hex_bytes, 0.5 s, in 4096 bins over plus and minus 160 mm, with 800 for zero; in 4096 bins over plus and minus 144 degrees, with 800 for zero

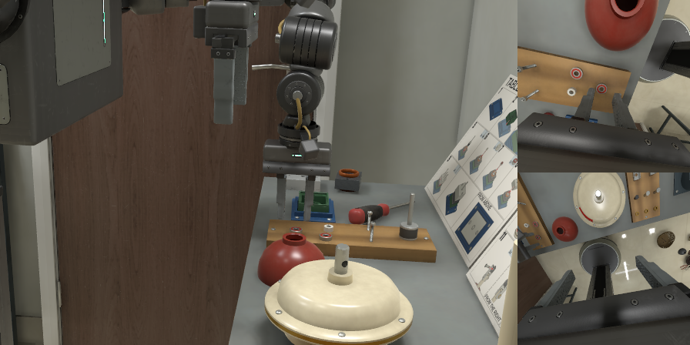R -27 150 791, 0 100 0, -11 0 -99, 110. L 75 385 1066, 0 100 0, -100 0 9, 33. Base. Camera 444, 1 29 96, 100 -4 0

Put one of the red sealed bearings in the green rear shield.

8008008008008008000008067CF8B5800800800B41800800800
